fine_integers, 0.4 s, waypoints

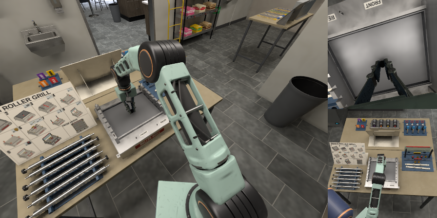R 509 372 90, 0 0 -100, -65 76 0, 15. Base. Head 3 50. Camera -3 139 716, 65 4 -76, 6 -100 0
50851,37238,9005,10888,-29429,-47,1540,0,0,0,585,8669

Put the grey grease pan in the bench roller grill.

50847,37234,9005,10888,-29424,-45,2959,-1,0,0,530,8686
